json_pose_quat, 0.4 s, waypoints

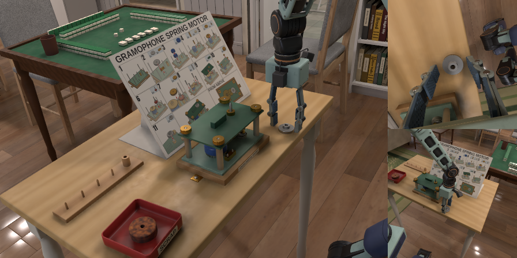R 350 -245 29, -1 0 -100, -96 27 1, 60. Camera 189 698 611, 36 -77 -53, -92 -37 -10
{"arm": {"position": [0.350, -0.245, 0.029], "rotation": [0.006, 0.603, -0.798, -0.001], "gripper": 0.060}}

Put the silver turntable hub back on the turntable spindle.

{"arm": {"position": [0.350, -0.245, 0.023], "rotation": [0.005, 0.603, -0.798, -0.001]}}
